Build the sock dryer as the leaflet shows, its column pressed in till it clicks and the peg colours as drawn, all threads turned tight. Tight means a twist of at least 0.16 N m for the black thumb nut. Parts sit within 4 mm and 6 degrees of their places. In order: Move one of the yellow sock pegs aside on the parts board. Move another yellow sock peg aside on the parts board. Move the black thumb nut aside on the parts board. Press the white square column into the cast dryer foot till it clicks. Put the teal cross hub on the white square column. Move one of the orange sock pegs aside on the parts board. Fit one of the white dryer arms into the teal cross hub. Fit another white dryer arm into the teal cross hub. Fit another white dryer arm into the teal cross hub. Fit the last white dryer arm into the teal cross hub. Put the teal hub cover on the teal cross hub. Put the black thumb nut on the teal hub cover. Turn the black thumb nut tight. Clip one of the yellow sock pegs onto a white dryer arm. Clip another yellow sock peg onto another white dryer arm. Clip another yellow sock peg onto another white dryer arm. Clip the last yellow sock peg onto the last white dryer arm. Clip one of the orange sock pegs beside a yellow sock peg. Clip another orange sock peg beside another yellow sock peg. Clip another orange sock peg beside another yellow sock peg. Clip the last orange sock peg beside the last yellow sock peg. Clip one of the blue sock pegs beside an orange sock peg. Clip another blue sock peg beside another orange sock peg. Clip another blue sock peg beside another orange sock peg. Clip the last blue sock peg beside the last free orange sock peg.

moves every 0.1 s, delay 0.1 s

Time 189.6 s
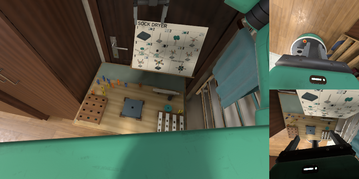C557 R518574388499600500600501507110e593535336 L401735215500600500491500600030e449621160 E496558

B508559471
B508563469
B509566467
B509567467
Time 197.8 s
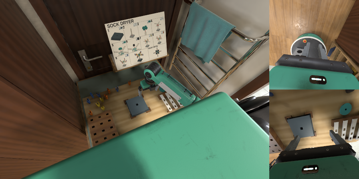C556 R525671357500600500592500540110e594639300 L414736182500600500457500590030e475621146 E477557

R464505496501477500460
R449508494501467500460
R439509493500460500466
R434510493500457500500
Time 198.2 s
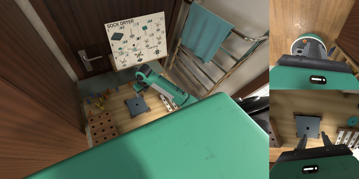C556 R511674355500600500574500567041e587638307 L414736182500600500457500590030e475621146 E477557

R433510492501455501500
R434510492501456501500
R434510492500456501500
R433510491500455501500
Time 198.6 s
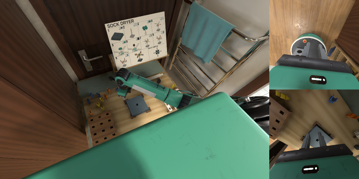C556 R487678353500600500526500597028e568636319 L414736182500600500457500591030e475621146 E477557

R433511492501455501500
R434510492501456501500
R438509492501458501500
R444509492500462501500
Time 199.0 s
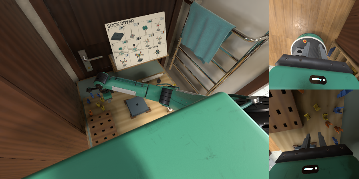C556 R454684350501600500453500588028e543629326 L414736182500600500457500590030e476621146 E477557

R459506494500472501500
R475503496500483501500
R489501498500492501500
hold
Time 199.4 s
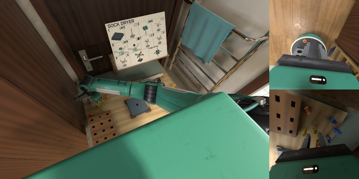C556 R436687348501600500420501560028e525623327 L414736182500600500457500590030e476621146 E477557

hold
hold
hold
hold
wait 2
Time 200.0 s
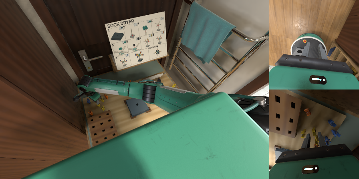C556 R435687347500600500419500559028e524623327 L414736182500600500457500590030e476621146 E477557

hold
hold
R501499499
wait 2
R502500500
R502503500
R503507500
R503510500501500501500
R502514501
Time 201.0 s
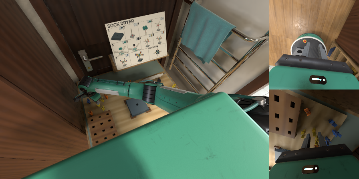C556 R435689348500600500419500559028e524623326 L414736182500600500457500590030e476621146 E477557

R501516501
R501511500
hold
hold
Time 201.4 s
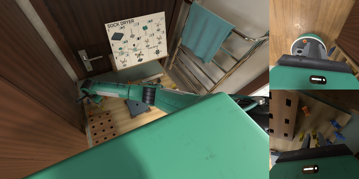C556 R436695348500600500419500559028e524625325 L414736182500600500457500590030e476621146 E477557

R501499499500500500480
hold
hold
R501500500
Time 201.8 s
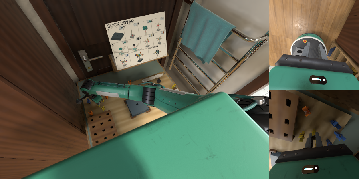C556 R436695348500600500419500559011e524625325 L414736182500600500457500590030e476621146 E477557

hold
R501500500500500500496
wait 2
R502493500
R502486500
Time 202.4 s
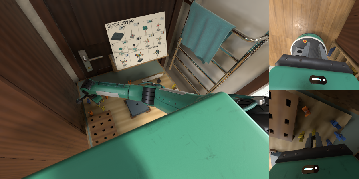C556 R436695348500600500419500559011e524624325 L414736182500600500457500590030e476621146 E477557

R505478501
R511476503
R525484510
R538497516
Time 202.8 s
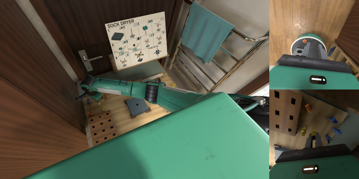C556 R439687349500600501419499559011e528624327 L414736182500600500457500590030e476621146 E477557

R548505520
R548507520
R539506515
R524503509
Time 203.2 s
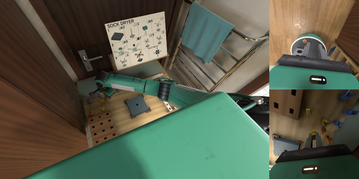C556 R458689357500600500419500559011e544625331 L414736182500600500457500590030e475621146 E477557

R510501503
hold
hold
hold
